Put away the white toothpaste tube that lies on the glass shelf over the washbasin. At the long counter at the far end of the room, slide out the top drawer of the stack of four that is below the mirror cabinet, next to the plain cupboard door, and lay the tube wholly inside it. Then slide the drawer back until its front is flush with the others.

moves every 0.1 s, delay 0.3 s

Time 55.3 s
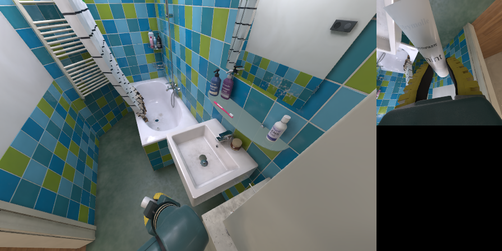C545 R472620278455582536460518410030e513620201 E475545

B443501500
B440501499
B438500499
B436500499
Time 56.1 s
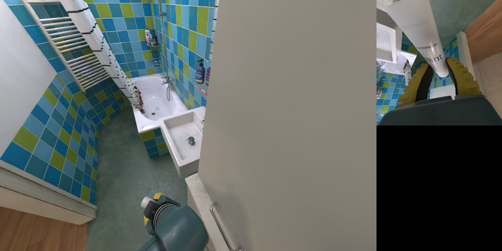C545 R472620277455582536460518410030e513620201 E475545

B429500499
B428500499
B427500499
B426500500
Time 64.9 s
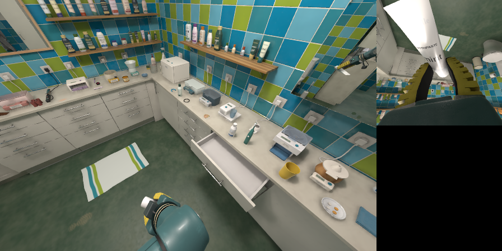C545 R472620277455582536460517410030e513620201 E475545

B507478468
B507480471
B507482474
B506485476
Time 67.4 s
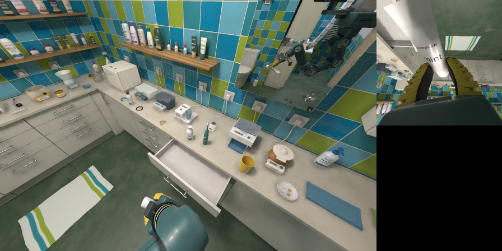C545 R472621277455582536460518410030e513619200 E475545

R500518500e500519501
R500520500e500520500
R500521500e500520500
R500519500e500520500
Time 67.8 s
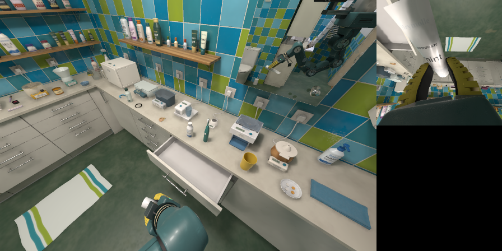C545 R472622278455582536460518410030e513620200 E475545

R500518500e500519501
R500519500e500519500
R500519500e500519500
R500519500e500519500
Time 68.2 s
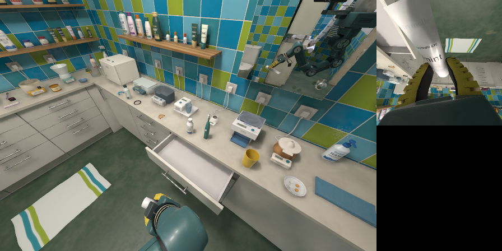C545 R472622277455582536460518410030e513620200 E475545

R500518500e500519500
R500518500e500519500
R500518500e500519500
R500518500e500518500
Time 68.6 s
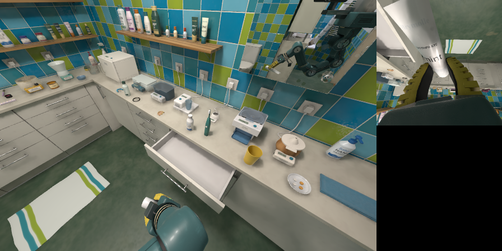C545 R472622278455582536460518410030e513621200 E475545

R500517500e500518500
R500518500e500518500
R500518500e500518500
R500517500e500518500
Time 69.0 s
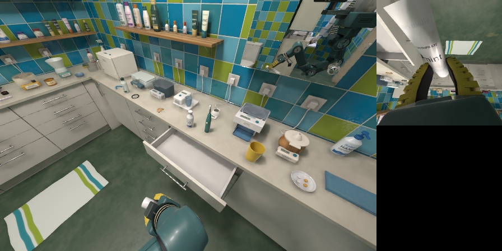C545 R472622277455582536460518410030e513620200 E475545

R500517500e500518500
R500517500e500518500
R500518500e500518500
R500518500e500518500
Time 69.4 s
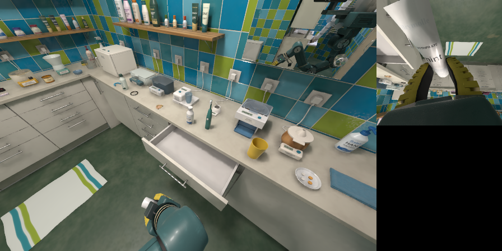C545 R472622277455582536460518410030e513620200 E475545

R500517500e500518500
R500517500e500518500
R500516500e500517501
R500513500e499516502
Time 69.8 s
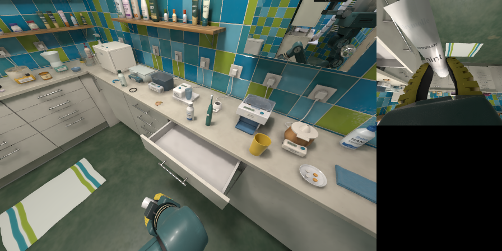C545 R472622277455582536460518410030e513620200 E475545

R500508500e499512503
hold
R500501500
hold
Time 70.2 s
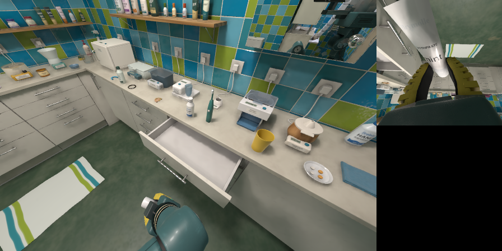C545 R472621277455582536460518410030e513620200 E475545

hold
hold
R503500505
R506500512500501500500
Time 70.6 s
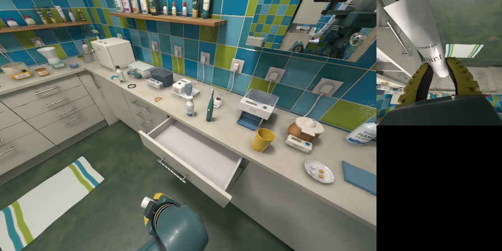C545 R472620277455582536460518410030e513621201 E475545

R512500522500503500500
R517499531500504500500
R521499539501504500500
R523499544501505500500
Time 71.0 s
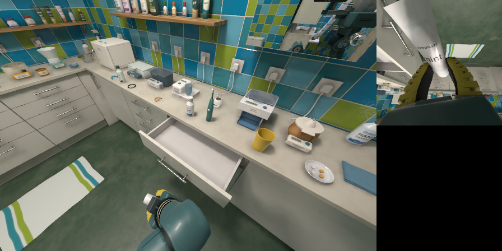C545 R474620281455582536459517410030e512620202 E475545

R524499546501505500500
R525499547501505500500
R525499547501505500500
R525499547501505500500
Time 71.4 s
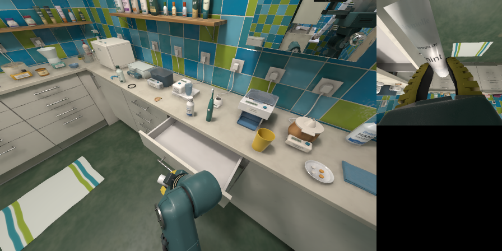C545 R483620299458582539454517413030e512617213 E475545

R525499546501505500500
R525500546502506500500
R524505546502506500500
R523511544501505500500
